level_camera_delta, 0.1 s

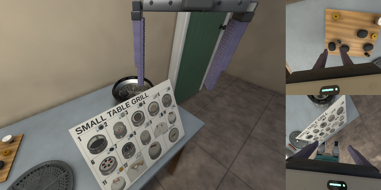R 66 134 211, 0 100 0, 99 0 -10, 128. L -750 476 106, 1 100 0, 81 -1 59, 49. Base. Camera 552, 0 63 77, 100 0 0

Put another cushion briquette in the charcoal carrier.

R500499500 L494504498499500501500 B500500500
